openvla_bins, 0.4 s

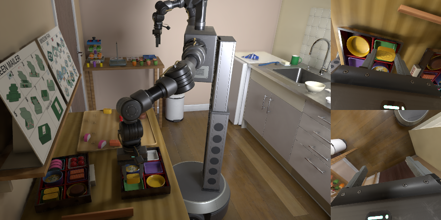R -58 -533 2039, -2 90 43, -11 43 -90, 110. L -127 258 992, -2 90 43, -98 6 -17, 51. Base. Camera 753, 2 -90 -43

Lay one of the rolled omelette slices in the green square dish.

128 128 128 128 128 128 255 128 151 139 128 128 128 116 128 128 128
